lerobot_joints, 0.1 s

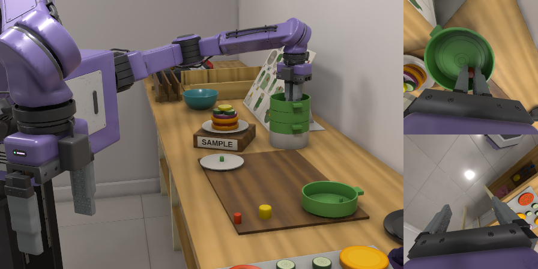R joints 150 0 -46 83 49 -91 -20, 468 -501 248, 0 0 -100, 0 100 0, 94. L joints 106 75 83 74 -45 -123 -67, 499 554 139, 0 0 -100, 95 -32 0, 16. Torso joints 675. Base. Camera 867 -954 543, -39 87 -31, 92 40 -3
{"right_j1.pos": 149.7, "right_j2.pos": -0.3, "right_j3.pos": -45.9, "right_j4.pos": 82.9, "right_j5.pos": 49.0, "right_j6.pos": -90.9, "right_j7.pos": -20.2, "right_grip.pos": 100, "left_j1.pos": 106.2, "left_j2.pos": 75.1, "left_j3.pos": 82.6, "left_j4.pos": 74.3, "left_j5.pos": -45.5, "left_j6.pos": -123.1, "left_j7.pos": -66.9, "left_grip.pos": 17, "t1.pos": 674.6, "forward.pos": 0.0, "left.pos": 0.0, "turn_left.pos": 0.0}

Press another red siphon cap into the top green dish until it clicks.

{"right_j1.pos": 149.7, "right_j2.pos": -0.3, "right_j3.pos": -45.9, "right_j4.pos": 82.9, "right_j5.pos": 49.0, "right_j6.pos": -90.9, "right_j7.pos": -20.3, "right_grip.pos": 100, "left_j1.pos": 106.7, "left_j2.pos": 75.0, "left_j3.pos": 82.6, "left_j4.pos": 74.2, "left_j5.pos": -45.0, "left_j6.pos": -123.8, "left_j7.pos": -66.5, "left_grip.pos": 0, "t1.pos": 675.1, "forward.pos": 0.0, "left.pos": 0.0, "turn_left.pos": 0.0}
